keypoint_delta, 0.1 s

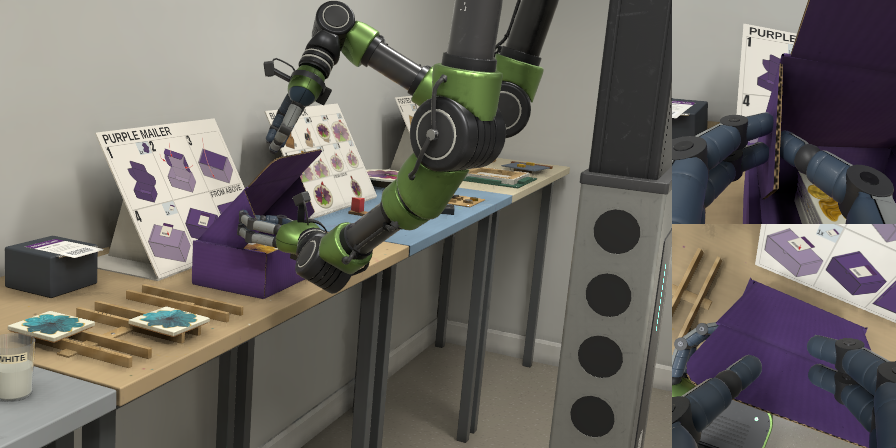R -96 216 1671, -41 90 13, -2 -15 99, 33, tips 0 -25 145, 12 25 147, -12 25 147. L -130 353 1609, -80 -10 59, 60 -5 80, 0, tips 0 1 141, 12 -15 147, -12 -17 145. Base. Camera 491, 1 21 98, 100 -6 0

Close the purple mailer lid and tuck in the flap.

R497513476502500493500499502t500500500i500499500m500500500 L500500500503500505498501498t500495497i500513495m500504499 B500500500
